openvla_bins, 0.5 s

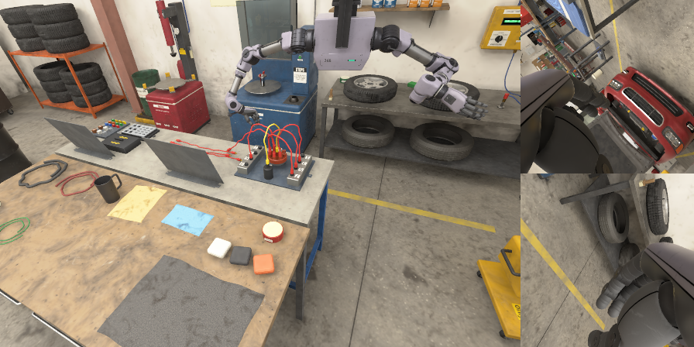R -33 -333 1870, 52 84 15, 55 -47 69, 23, tips 15 28 124, 22 66 125, 5 65 125, -11 40 66, -27 38 59. L 933 -289 1188, 99 8 5, 4 -83 56, 96, tips 15 12 123, 26 -105 124, 5 -106 125, -16 -106 122, -40 -102 103. Base. Camera 1019, -8 -79 -61

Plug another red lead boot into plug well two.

128 128 128 128 127 127 62 128 128 128 128 128 128 128 128 128 128 128 128 128 128 128 128 128 128 128 128 128 255 128 128 128 128 128 128 128 128 128 128 128 128 128 128 128 145 109 128
